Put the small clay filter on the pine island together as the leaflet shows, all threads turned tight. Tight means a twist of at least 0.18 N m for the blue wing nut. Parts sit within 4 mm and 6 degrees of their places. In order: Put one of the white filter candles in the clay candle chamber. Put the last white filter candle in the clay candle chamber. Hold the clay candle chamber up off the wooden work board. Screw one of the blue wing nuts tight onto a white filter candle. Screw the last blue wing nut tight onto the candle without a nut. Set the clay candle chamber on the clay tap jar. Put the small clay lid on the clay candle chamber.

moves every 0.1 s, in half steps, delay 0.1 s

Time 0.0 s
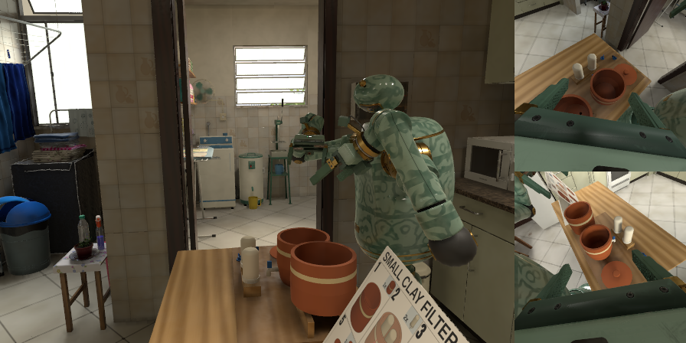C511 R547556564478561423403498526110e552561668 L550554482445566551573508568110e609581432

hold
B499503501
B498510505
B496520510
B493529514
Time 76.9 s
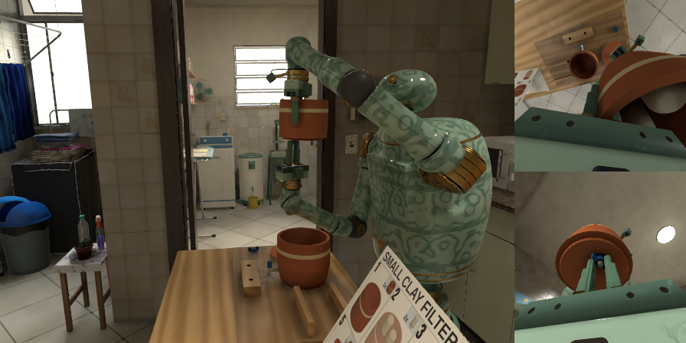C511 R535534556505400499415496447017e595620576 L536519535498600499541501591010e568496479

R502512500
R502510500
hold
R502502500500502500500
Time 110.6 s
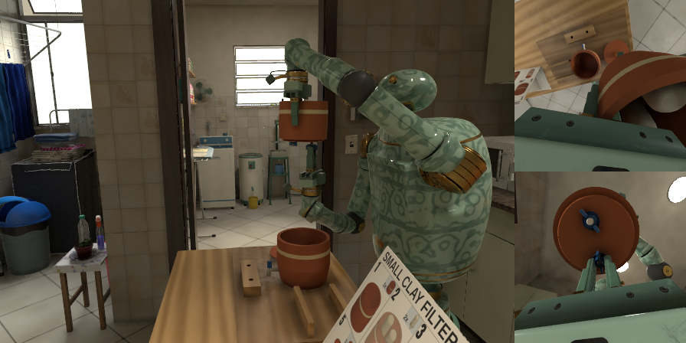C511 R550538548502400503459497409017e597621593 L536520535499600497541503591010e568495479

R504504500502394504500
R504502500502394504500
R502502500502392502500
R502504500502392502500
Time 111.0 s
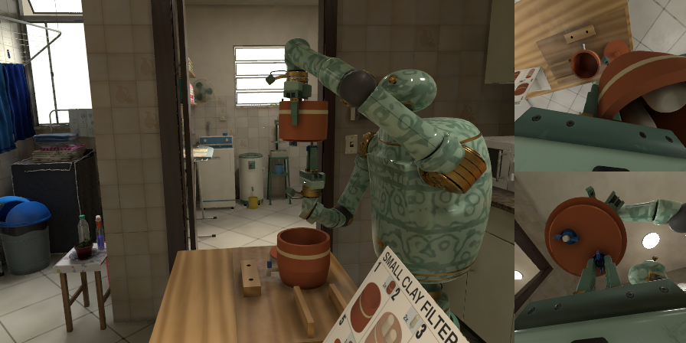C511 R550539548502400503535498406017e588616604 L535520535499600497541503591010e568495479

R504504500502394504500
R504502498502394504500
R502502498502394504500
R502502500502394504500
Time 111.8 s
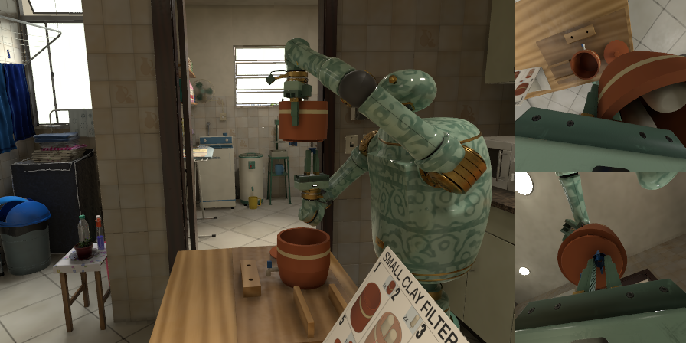C511 R550541548501400503590502543017e569601616 L535520535499600497541503591010e568495479

R502502500502394504500
R504502500502392502500
R504502498502392502500
R504500498500394504500
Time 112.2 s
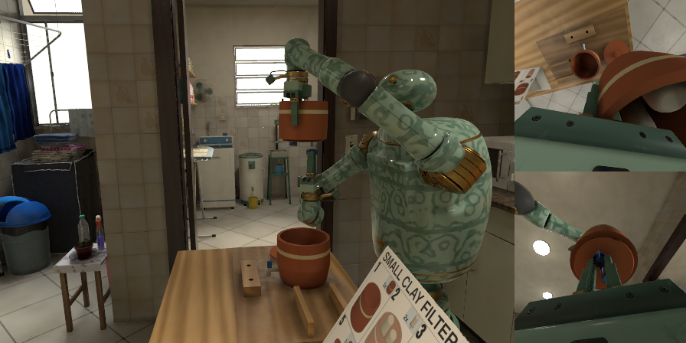C511 R550542548501400502529502596017e562592618 L535520535499600497541503591010e568495479

R504500498500394504500
R502502500502392502500
R502502500502392502500
R504502500502394504500
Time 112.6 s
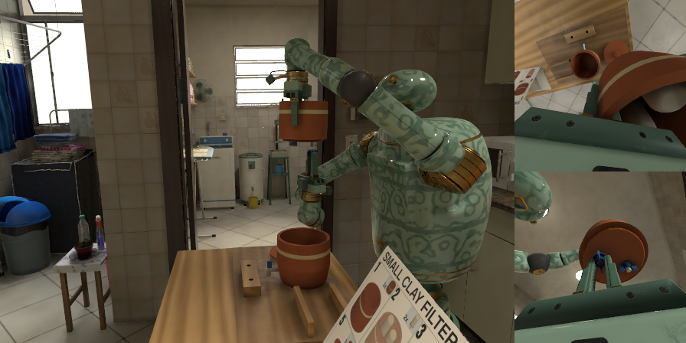C511 R550543548501400503450502586017e555584617 L535520535499600497541503591010e568495479

R504502498502394504500
R502502498502392502500
R502502498502392502500
R504502500500418502500
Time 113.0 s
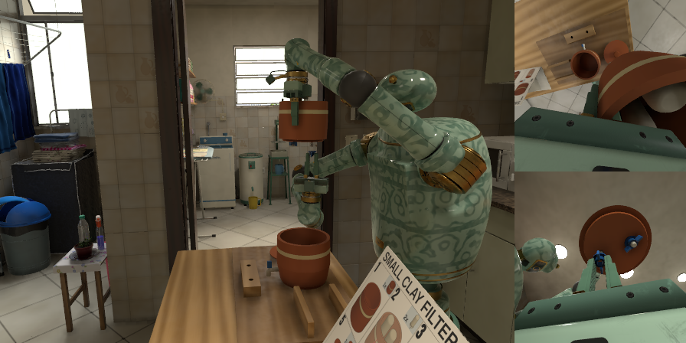C511 R550544548501400502402499522017e550576615 L535520535499600497541503591010e568495479

R504500500500462502500
hold
hold
R502496500
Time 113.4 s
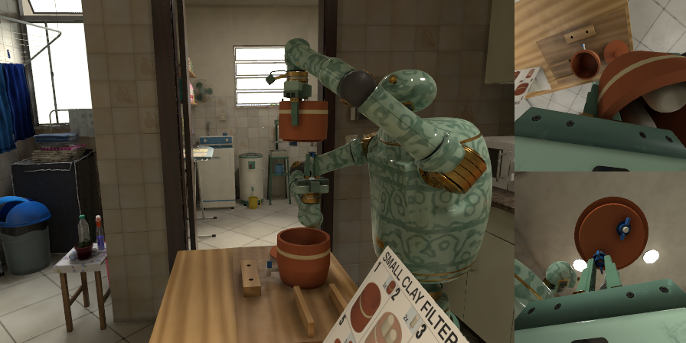C511 R550545548502400503401498484017e548572613 L535520535499600497541503591010e568495479

R502494498500508500500
R504494498498548498500
R504498500498590498500
R504500500498610498500
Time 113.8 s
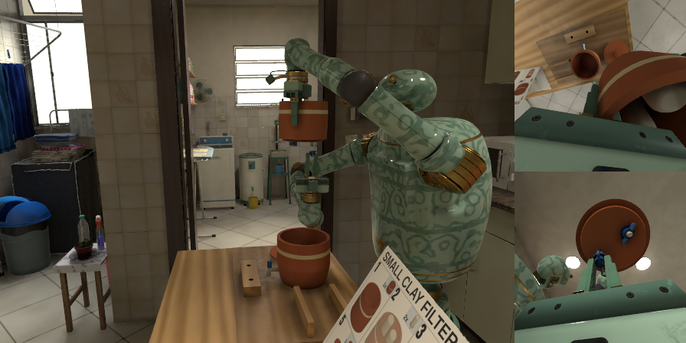C511 R550544548501400503400499509017e549574614 L535520535499600497541503591010e568495479

R502498500498612498500
R502498498498612496500
R504500498498612496500e529540509
R504500500500612498500
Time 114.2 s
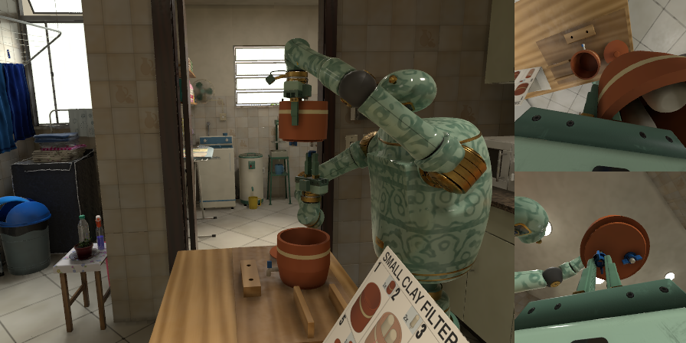C511 R550544548501400503442502582017e555584616 L535520535499600497541503591010e568495479

R502498500500612498500
R502500500498612498500
R504500498498612498500
R504498498498612498500e537542494
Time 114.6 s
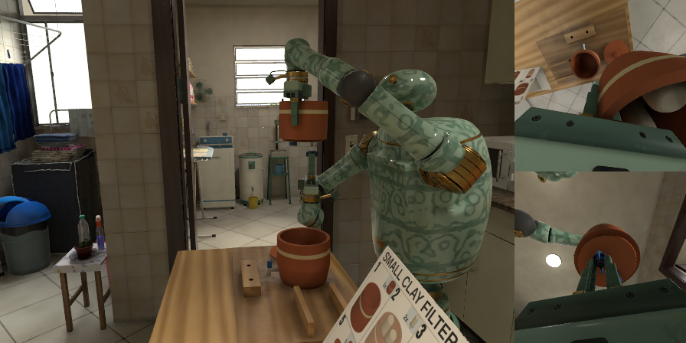C511 R550544548502400503525503597017e563594617 L535520535499600497541503591010e568495479

R502498498498612498500
R502498500498612496500
R502500500498612496500
R504500498498610498500e544540480
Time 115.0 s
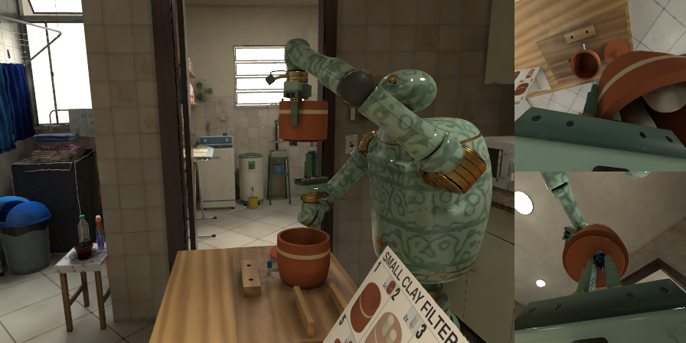C511 R549544548501400503590503544017e572604615 L535520535499600497541503591010e568495479

R504500498498610498500
R502498498498612498500
R502498500498612496500
R504498500498612496500e554532463
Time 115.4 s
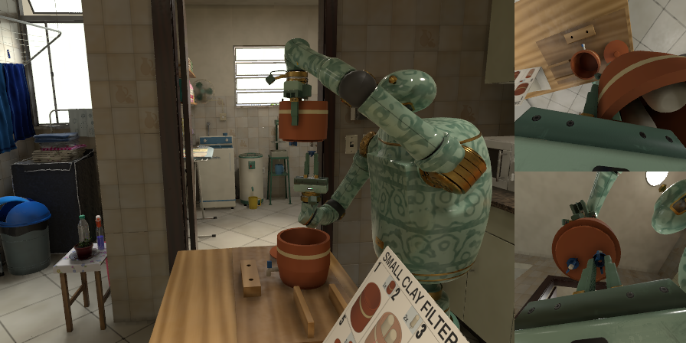C511 R549544548502400503592501461017e582613609 L535520535499600497541503591010e568495479

R504500498498612498500
R502500498498612498500
R502500498498604498510
R504498500500564498508
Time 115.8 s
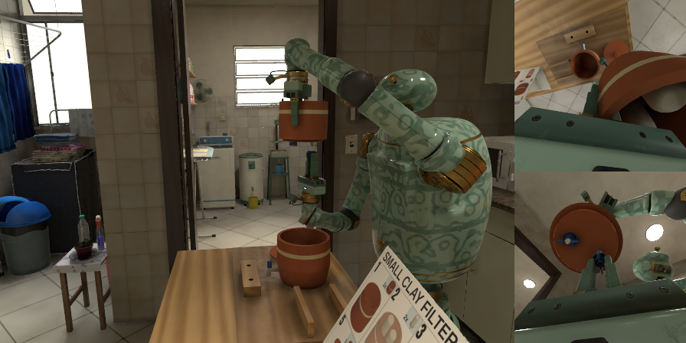C511 R550544548502400503530498405017e595620599 L535520535499600497541503591010e568495479

R502498500
R502498500
hold
R504496498
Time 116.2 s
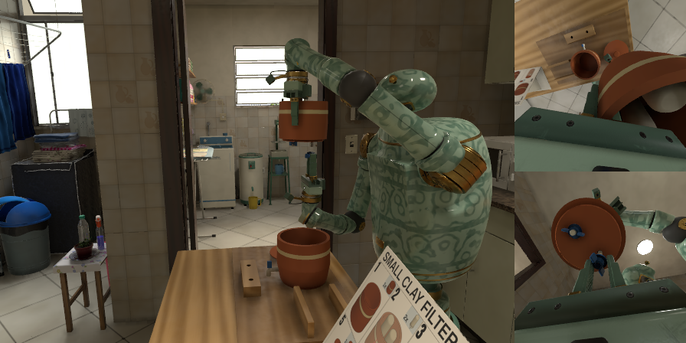C511 R549544548501400502512498401025e599621594 L535520535499600497541503591010e568495479

R504492500500500500490
R504494500500500500490
R502498500500500500490
R502508498
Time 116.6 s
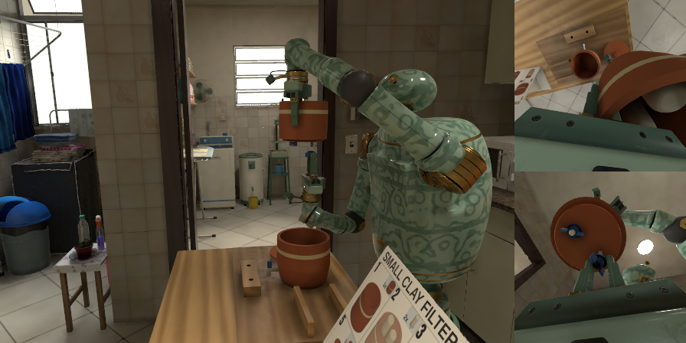C511 R550543548501400503512498401024e599621594 L536520535499600497541503591010e568495479

R502514498
hold
R504502500
hold
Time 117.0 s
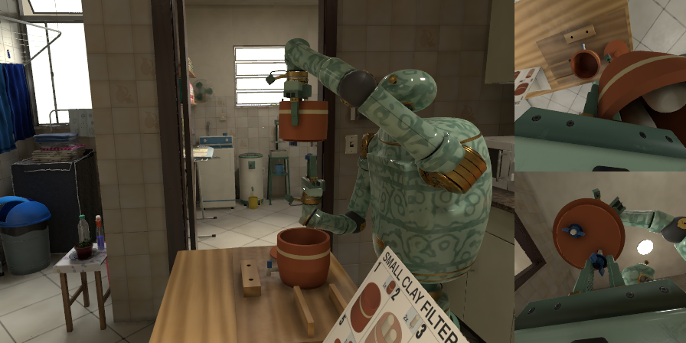C511 R550545548501400503512498401024e599621594 L535520535499600497541503591010e568495479

hold
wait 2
R519508492513494513500
R538518482527490529500
R553530475540486540500
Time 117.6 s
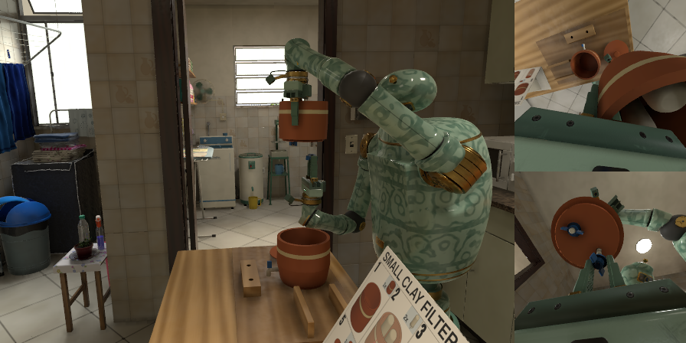C511 R551546547505400499514502401024e599621597 L536520535499600497541503591010e568495479

R559542470550482547500e450466583
R557554467556482548500e444456581
R552562467558482546500
R541566468562484544500
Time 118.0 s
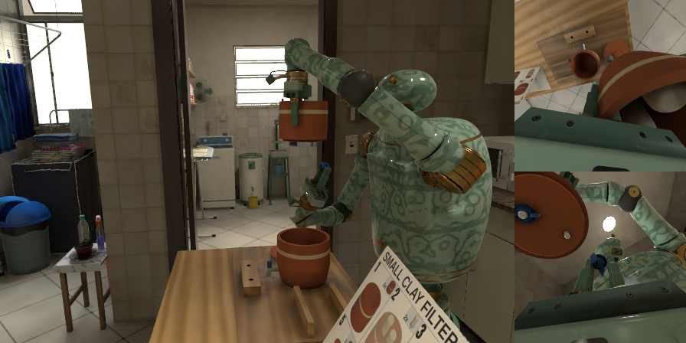C511 R562555541537413468519541411024e589614613 L535520535499600497541503591010e568495479

R531570473564486543500
R518574478564486541500
R508574485565488539500
R493570491567492539500
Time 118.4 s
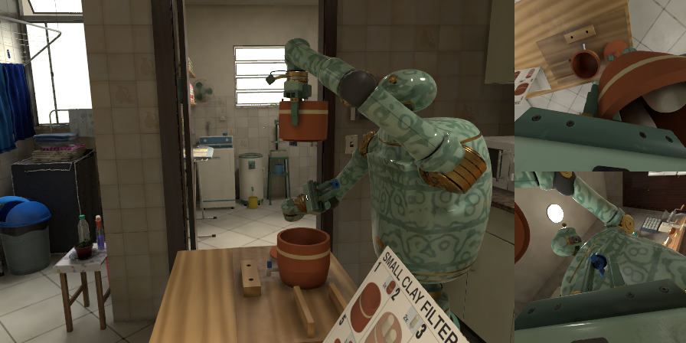C511 R569571535564451441508581442024e578603624 L536520535499600497541503591010e568495479

R478566498569496537500
R465562505569500535500
R453560511567504533500
R440562520567506533500
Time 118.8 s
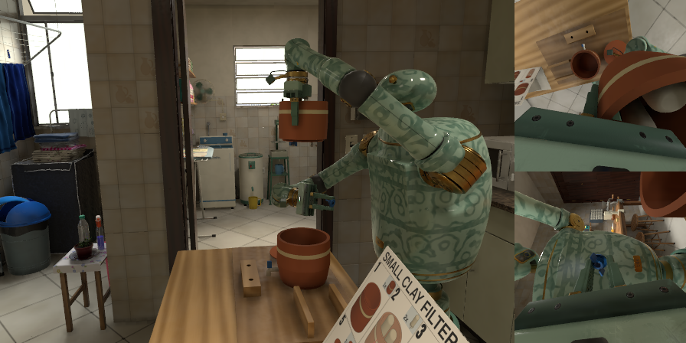C511 R564586534573504432485598489024e567588630 L535520535499600497541503591010e568495479

R431562527565508533500
R420562534565512535500
R410562539565516535500
R399558544563520536500
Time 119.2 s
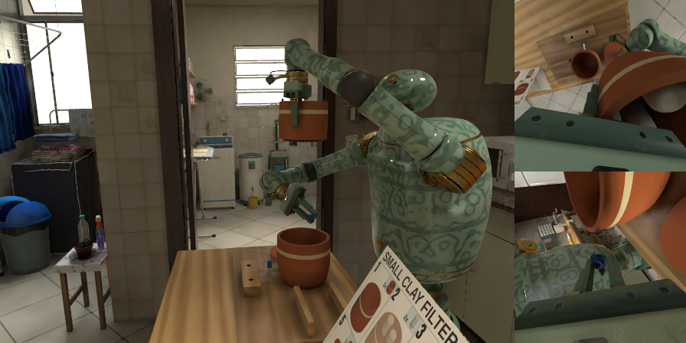C511 R549600540562553442463585538024e558574630 L535520535499600497541503591010e568495479

R393554548561522538500
R386548551560526540500
R382542553556528542500
R387532549550526539500
